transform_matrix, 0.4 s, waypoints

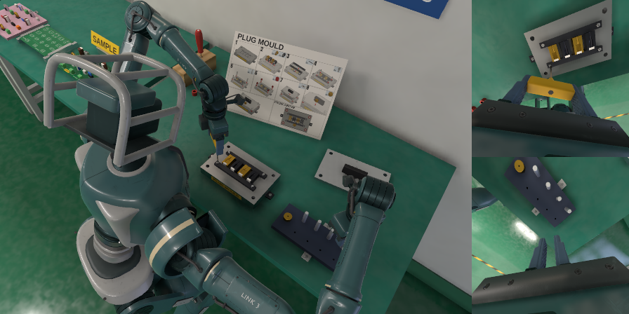R 381 -401 181, -1 0 -100, 97 -24 -1, 16. L 298 59 161, -2 0 -100, -27 -96 1, 75. Base. Camera -48 -517 944, 37 49 -79, 82 -57 2
right matrix: 0.242 0.970 -0.009 0.381 0.970 -0.242 -0.004 -0.401 -0.006 -0.008 -1.000 0.181; gripper: 0.016
left matrix: 0.963 -0.270 -0.018 0.298 -0.270 -0.963 -0.003 0.059 -0.016 0.008 -1.000 0.161; gripper: 0.075
base: 0.000 0.000 0.000

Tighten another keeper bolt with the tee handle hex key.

right matrix: 0.242 0.970 -0.008 0.381 0.970 -0.242 -0.004 -0.401 -0.006 -0.007 -1.000 0.182
left matrix: 0.830 0.557 -0.016 0.300 0.556 -0.831 -0.025 0.055 -0.027 0.012 -1.000 0.161; gripper: 0.066
